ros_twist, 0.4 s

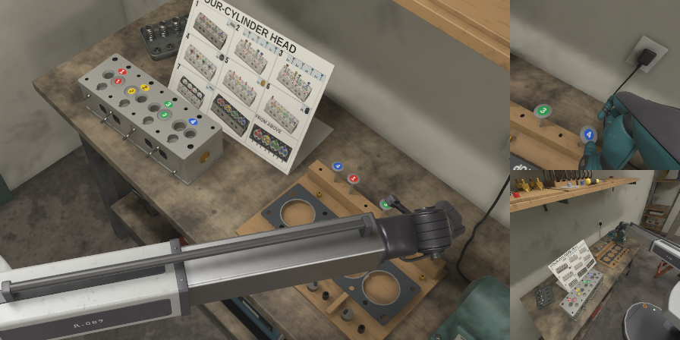R 906 -148 123, -3 21 -98, 99 17 0, 22, tips 16 19 106, 17 77 105, 6 36 86, -9 31 78, -18 33 70. Base. Camera 266 -555 1274, 29 51 -81, 87 -50 0

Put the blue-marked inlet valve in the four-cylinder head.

twist: {linear: {x: -0.001, y: 0.003, z: 0.000}, angular: {x: 0.00, y: 0.00, z: 0.00}}
gripper: {position: 0.022}
thumb: {thumb_x: 0.000, thumb_y: 0.000, thumb_z: 0.000}
index: {index_x: 0.000, index_y: 0.000, index_z: 0.000}
middle: {middle_x: 0.000, middle_y: 0.000, middle_z: 0.000}
ring: {ring_x: 0.000, ring_y: 0.000, ring_z: 0.000}
little: {little_x: 0.000, little_y: 0.000, little_z: 0.000}
cmd_vel: {linear: {x: 0.000, y: 0.000}, angular: {z: 0.000}}
